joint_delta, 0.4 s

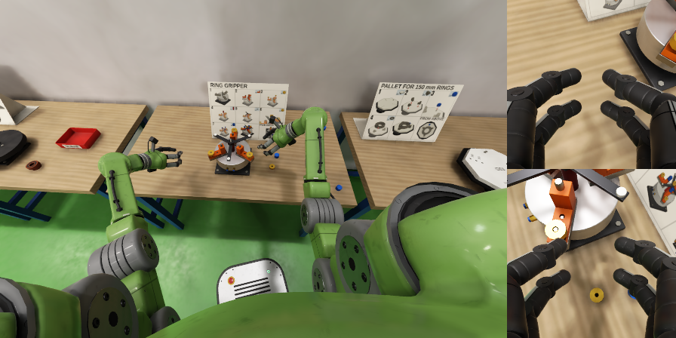R joints 14 -8 69 54 76 -118 72, 595 -174 172, 37 51 -77, 81 -59 0, 45, tips 18 -31 147, 18 30 147, -18 31 147, -18 -31 147. L joints 20 -16 95 12 67 -78 45, 641 229 142, 61 -46 -64, -60 -80 0, 19, tips 18 18 147, 18 -18 147, -18 -18 147, -18 18 146. Torso joints 755. Base. Camera 102 -15 740, 55 -11 -83, -21 -98 0

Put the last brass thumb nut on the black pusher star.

R579480386506540612297501t500500500i500500500m500500500r500500500 L500500500500499501500501i500500500m500500500r500500500 B500500500
